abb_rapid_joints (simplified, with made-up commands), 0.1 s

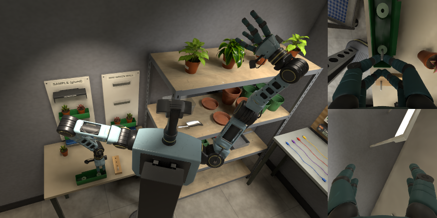R joints 157 19 -9 46 71 -90 -23, 167 -193 1157, 53 78 33, -65 13 75, 112, tips 19 -66 131, 19 66 131, -19 66 131, -19 -66 131. L joints 27 105 -97 126 -135 29 78, 149 423 90, 0 -1 -100, 86 51 0, 2, tips 18 8 131, 19 -10 131, -19 -7 130, -19 5 130. Torso joints 839. Base. Camera -650 2 1421, 75 5 -66, 16 -98 11
T_ROB_R: MoveAbsJ [157.5,18.8,-8.5,46.2,71.3,-90.5,-22.7], v10, fine, tool0;
T_ROB_R: g_MoveTo 111.7;
T_ROB_R: Set_thumb [18.6,-65.9,131.2];
T_ROB_R: Set_index [18.6,65.8,131.2];
T_ROB_R: Set_middle [-18.6,65.8,131.2];
T_ROB_R: Set_ring [-18.6,-65.7,131.2];
T_ROB_L: MoveAbsJ [26.8,105.4,-97.4,126.5,-135.4,28.6,78.2], v10, fine, tool0;
T_ROB_L: g_MoveTo 1.6;
T_ROB_L: Set_thumb [18.4,8.0,130.6];
T_ROB_L: Set_index [18.6,-9.9,130.7];
T_ROB_L: Set_middle [-18.6,-6.6,130.2];
T_ROB_L: Set_ring [-18.6,4.8,130.3];
Set_torso [839.2];
Set_base [0.0,0.0,0.0];

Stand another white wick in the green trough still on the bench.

T_ROB_R: MoveAbsJ [157.4,18.8,-8.5,46.3,71.3,-90.5,-22.7], v10, fine, tool0;
T_ROB_R: Set_index [18.6,65.7,131.2];
T_ROB_R: Set_middle [-18.6,65.7,131.2];
T_ROB_L: MoveAbsJ [27.1,101.6,-98.9,123.1,-138.2,27.9,81.0], v200, fine, tool0;
T_ROB_L: g_MoveTo 0.0;
T_ROB_L: Set_thumb [18.4,0.0,127.4];
T_ROB_L: Set_index [18.6,3.2,124.9];
T_ROB_L: Set_middle [-18.6,4.6,125.2];
T_ROB_L: Set_ring [-18.6,-6.9,124.6];
Set_base [0.1,0.1,0.0];
